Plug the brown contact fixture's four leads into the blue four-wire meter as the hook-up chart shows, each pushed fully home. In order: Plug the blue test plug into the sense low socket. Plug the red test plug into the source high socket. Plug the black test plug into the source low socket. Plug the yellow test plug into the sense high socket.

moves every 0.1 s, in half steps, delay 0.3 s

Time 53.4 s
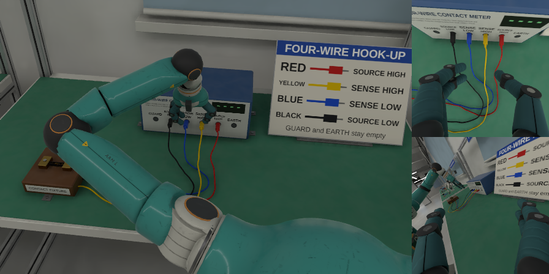C537 R633650422421509561559538571126t500425646i512574647m488574647e680689327 L494657471504591541599500490050t500534646i512467647m488467647e432623406

hold
hold
hold
hold
hold
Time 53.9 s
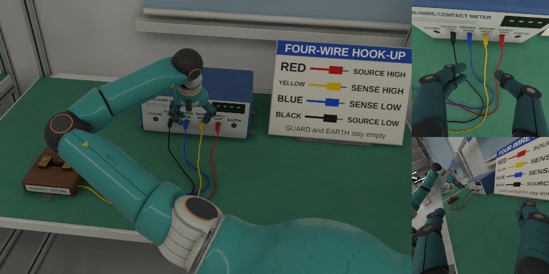C537 R633650422421509561559538571126t500425646i512574647m488574647e680689327 L494657471504591541599500490050t500534646i512467647m488467647e432623406

hold
hold
hold
hold
hold
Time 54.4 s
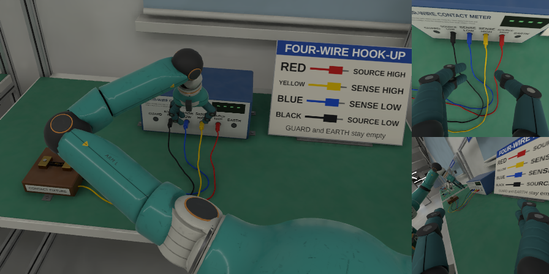C537 R633650422421509561559538571126t500425646i512574647m488574647e680689327 L494657471504591541599500490050t500534646i512467647m488467647e432623406

done
